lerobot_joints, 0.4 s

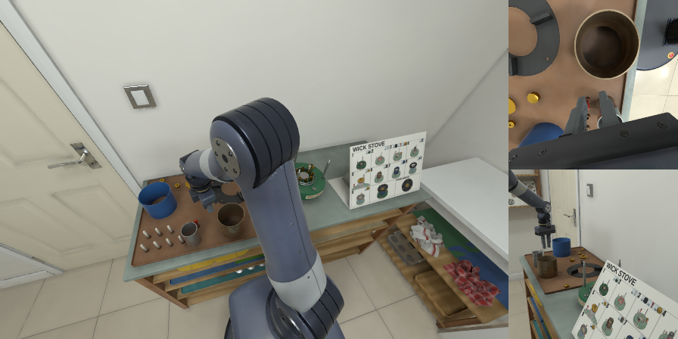R joints -27 32 93 -1 55 101, 438 193 155, 0 -1 -100, -96 -29 0, 22. Torso joints 519. Base. Head -16 45. Camera 19 132 747, 68 -19 -71, -27 -96 0
{"j1.pos": -27.2, "j2.pos": 32.2, "j3.pos": 93.4, "j4.pos": -0.6, "j5.pos": 54.7, "j6.pos": 100.8, "grip.pos": 20, "t1.pos": 519.4, "forward.pos": 0.0, "left.pos": 0.0, "turn_left.pos": 0.0, "pan.pos": -15.7, "tilt.pos": 45.3}

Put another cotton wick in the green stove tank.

{"j1.pos": -39.6, "j2.pos": 37.4, "j3.pos": 87.4, "j4.pos": -0.4, "j5.pos": 55.5, "j6.pos": 126.1, "grip.pos": 20, "t1.pos": 519.4, "forward.pos": -0.1, "left.pos": -0.2, "turn_left.pos": 0.0, "pan.pos": -15.7, "tilt.pos": 45.3}
